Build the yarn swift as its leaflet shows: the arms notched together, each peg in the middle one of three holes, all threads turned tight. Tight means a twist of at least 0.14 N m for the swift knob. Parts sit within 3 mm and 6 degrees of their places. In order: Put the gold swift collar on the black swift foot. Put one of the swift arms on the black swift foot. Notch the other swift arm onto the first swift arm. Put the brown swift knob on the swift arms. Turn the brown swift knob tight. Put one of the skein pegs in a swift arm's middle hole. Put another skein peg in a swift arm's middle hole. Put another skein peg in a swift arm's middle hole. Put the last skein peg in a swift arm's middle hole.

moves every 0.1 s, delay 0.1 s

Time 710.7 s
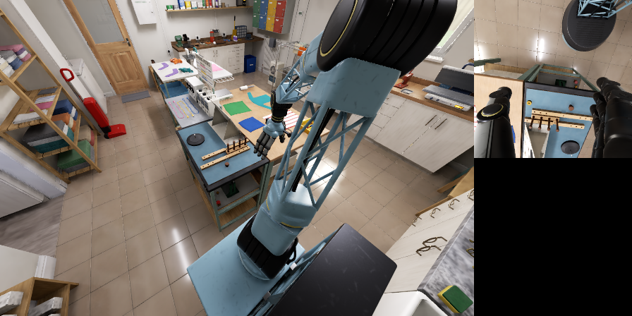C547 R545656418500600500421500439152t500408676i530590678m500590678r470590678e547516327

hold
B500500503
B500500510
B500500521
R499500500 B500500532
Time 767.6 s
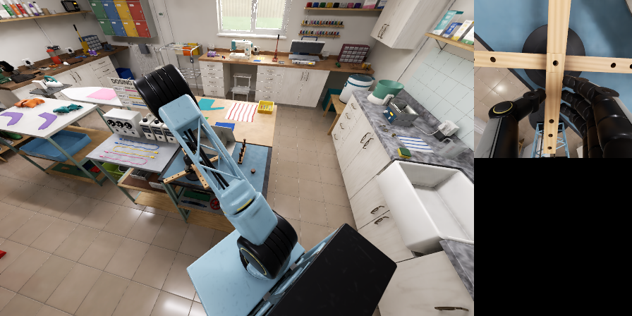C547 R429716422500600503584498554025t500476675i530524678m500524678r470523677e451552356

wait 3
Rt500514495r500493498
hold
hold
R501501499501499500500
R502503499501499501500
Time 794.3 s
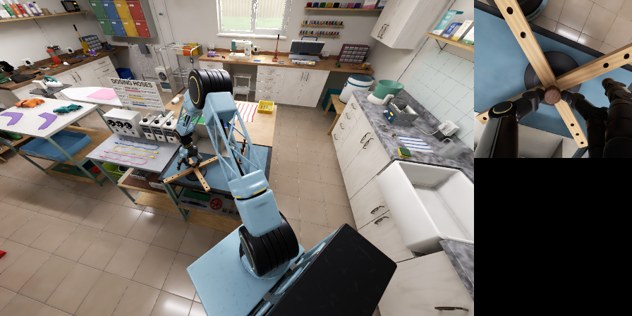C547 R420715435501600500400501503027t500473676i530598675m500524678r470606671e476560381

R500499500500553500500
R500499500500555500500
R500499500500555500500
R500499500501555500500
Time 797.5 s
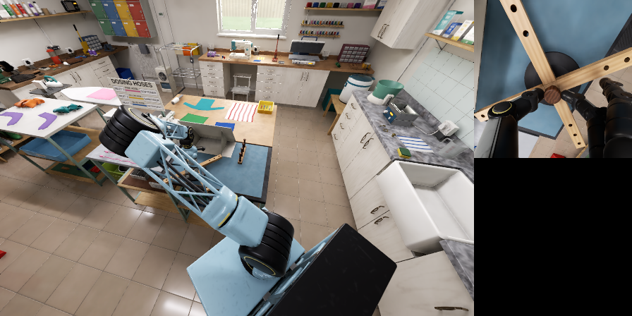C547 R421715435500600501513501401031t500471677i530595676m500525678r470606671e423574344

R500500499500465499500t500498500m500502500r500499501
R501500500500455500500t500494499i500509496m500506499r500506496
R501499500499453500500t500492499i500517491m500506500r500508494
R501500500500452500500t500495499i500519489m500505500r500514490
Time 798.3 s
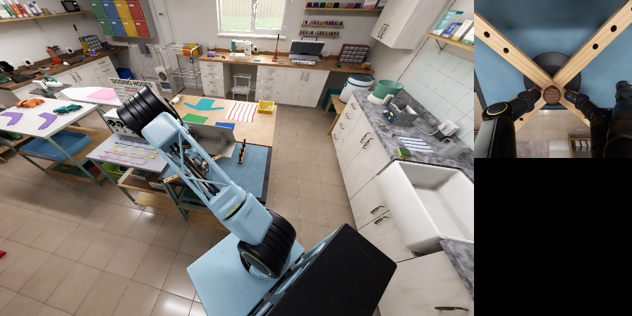C547 R421715435500600501598500479044t500465676i530618662m500532678r470617663e436565353

R500500500499450500500
R500499501499449500500
R500500501500448501500i500501499
R500500500500448501500
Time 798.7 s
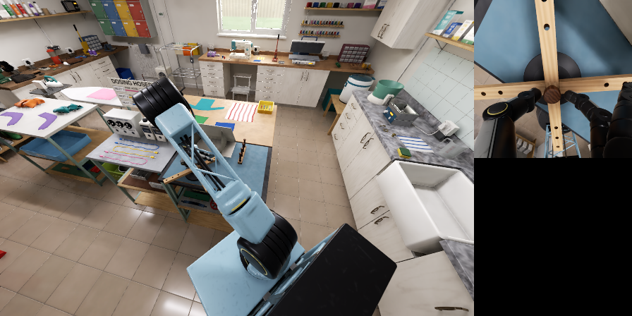C547 R421715435500600500585500552043t500466676i530623658m500532678r470624657e444561359

R500499500500448500500
R500499501500447500500
R499500500500446500500
R500500501499446500500i500502498
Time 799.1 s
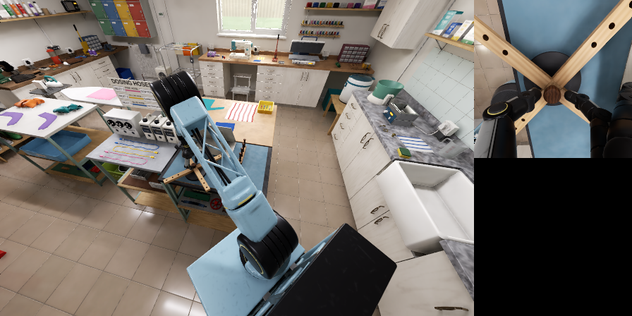C547 R421715436500600500523500597043t500466676i530623658m500532678r470625657e454559366

R499500500499446500500
R500500500500446500500
R499500499500445500500
R500500499500445500500
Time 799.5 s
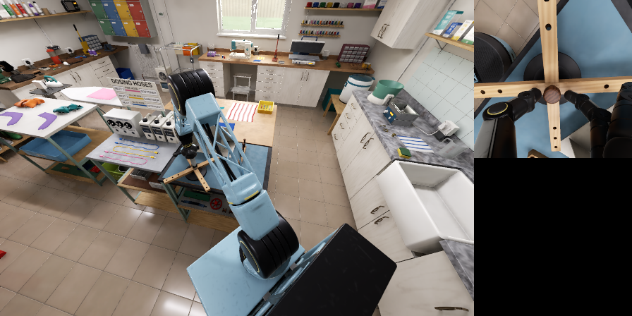C547 R420715435500600500445501584043t500466676i530623659m500532678r470625657e463558373

R500500500500446500500
R501500500500447500500
R500500499500448500500
R499500499500448500500
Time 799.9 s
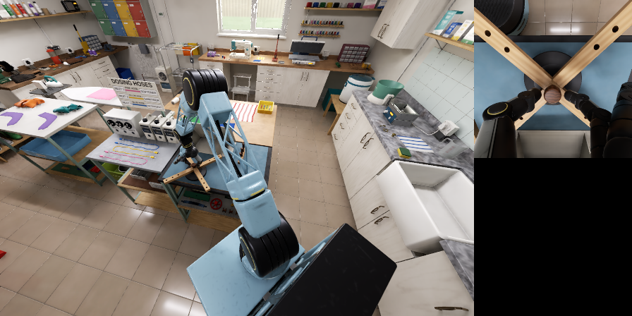C547 R420715435501600500402501518043t500466676i530623659m500532678r470625657e472559379

R500500499500448499500
R501500499499448499500
R500500499499449500500
R500500500500450500500
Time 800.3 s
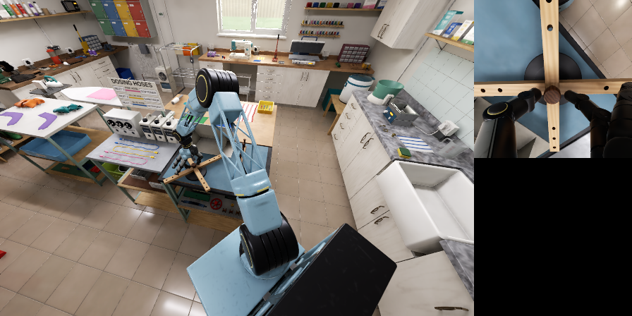C547 R420715435501600500417501444043t500466676i530623659m500532678r470625657e481561384

R501501499500451500500
R500501499500451500500
R501500500500451500500
R501500500499452500500
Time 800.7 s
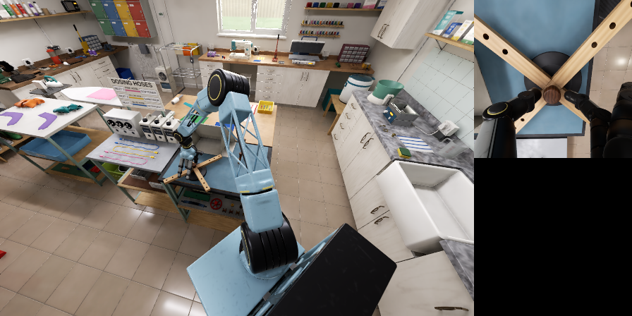C547 R420715434500600501477501403043t500466676i530623659m500532678r470625657e490564390

R500500500500460500500
R500500501500478500500
hold
hold
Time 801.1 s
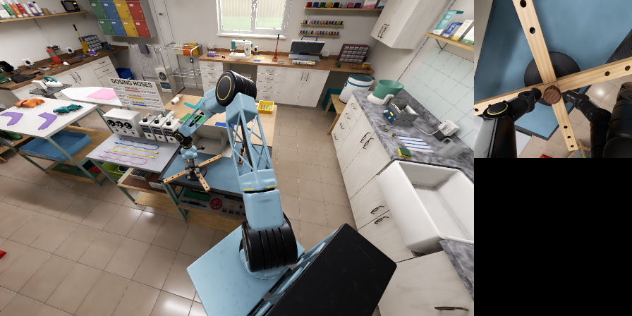C547 R420715435500600501523501403043t500466676i530623659m500532678r470625657e496568394

hold
Rt500503500i500502498m500497500
Rt500505500m500495500
Rt500505500m500495500
Rt500505500m500495500
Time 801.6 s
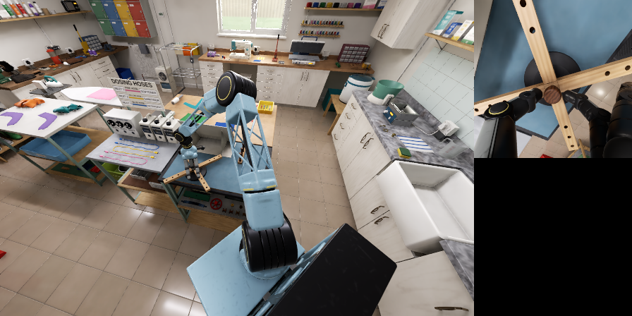C547 R420715435500600501522501403037t500469676i530622659m500529678r470625657e496568394

Rt500505500m500495500
Rt500505500m500495500
Rt500499500m500499500
Rt500504499i500502498m500494498r500498501
Rt500508497i500498501m500487495r500494505
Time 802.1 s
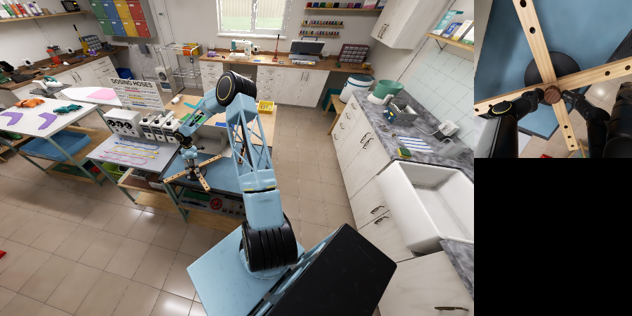C547 R420715435500600501522501403031t500471676i530622660m500525679r470625657e496568394

Rt500513496i500494505m500482493r500493506
R500500499500507500500t500512496i500493506r500492506
R500500499500525500500i500494504m500483494r500492506
R499499500500541500500i500495504r500492506
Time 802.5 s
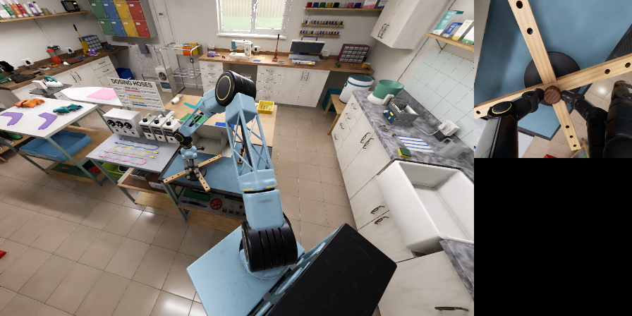C547 R420715434500600501514501401027t500473676i530614666m500523677r470616664e496568393

R499499500500548500500i500495503r500492505
R499499500500550500500i500494504r500492505
R500499500500551500500r500492505
R499499500500550500500i500495503r500492505
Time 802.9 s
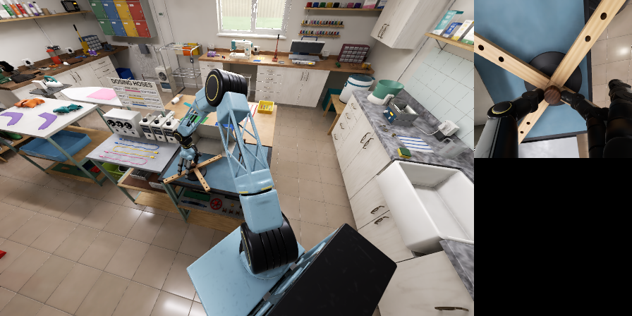C547 R420715435501600500446500416027t500473676i530607671m500523678r470607670e488564389

R499499500501550500500r500492504
R500499500501551500500
R500499500500552500500i500498501r500495502
R500499500500552500500
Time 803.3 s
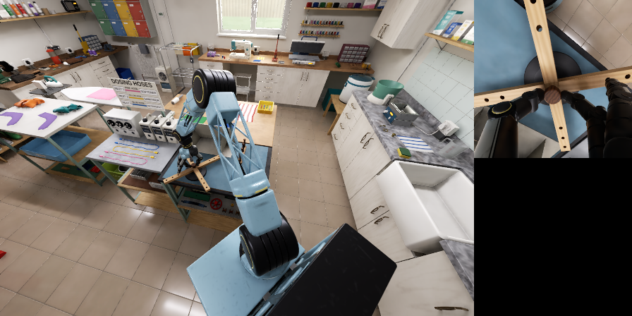C547 R420715435501600500403501476027t500473676i530603673m500523678r470598675e479560383

R500499501500552500500
R500499500500553500500i500498501r500498501
R500499500500555500500
R500499500501555500500
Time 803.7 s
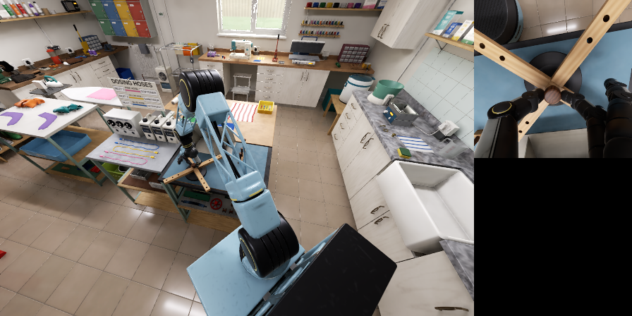C547 R420715435501600499415501552027t500473676i530601674m500523678r470596676e470559377

R500499500501555500500t500512496i500498501
R500499500500555500500
R501499500500554500500
R501499500500554500500
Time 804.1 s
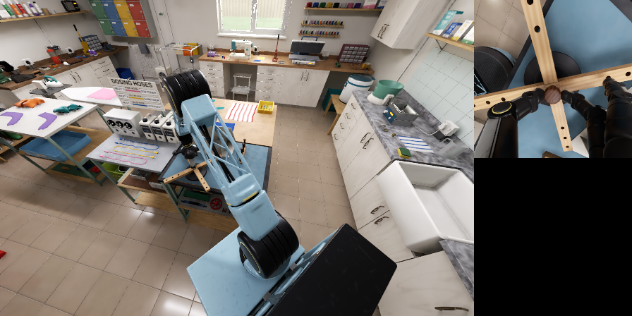C547 R420715435500600499480501598027t500473676i530600675m500523678r470595676e460559371

R501499500500555500500
R501499500500554500500
R501499500501553500500
R501499500501553500500
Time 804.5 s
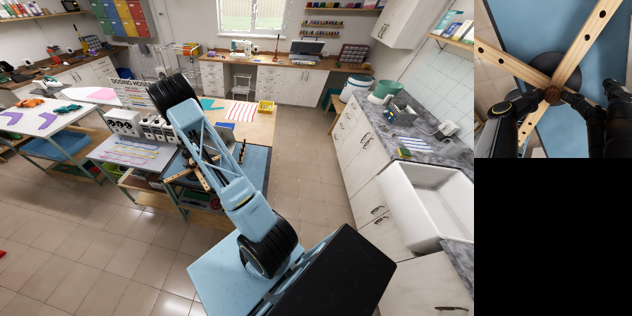C547 R421716435499600499557501582027t500473676i530600675m500523678r470595676e451560365

R501499500500553500500
R501499500500552500500
R501499500500551500500
R501499500500550500500
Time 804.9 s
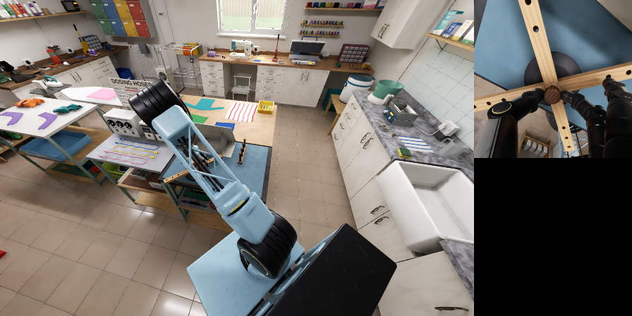C547 R421716435499600500598501519027t500473676i530600675m500523678r470595676e442562358

R500499500500549499500
R500499500500548499500
R500499500500548500500
R501499500500548500500
